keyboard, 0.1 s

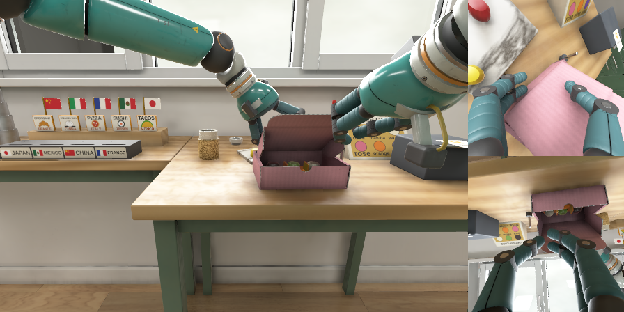R 180 57 323, 2 53 85, -100 -3 4, 4, tips 0 -11 145, 12 10 147, -12 10 147. L 120 105 469, 66 75 9, 65 -49 -58, 60, tips 0 39 145, 12 -38 147, -12 -38 146. Base. Head 8 16. Camera 173, 0 28 96, 100 0 0

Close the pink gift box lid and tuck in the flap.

R> a16 r11 w6 k3 q1 l1 x3 thumb 0 2 0 index 0 -2 0 middle 0 -2 0
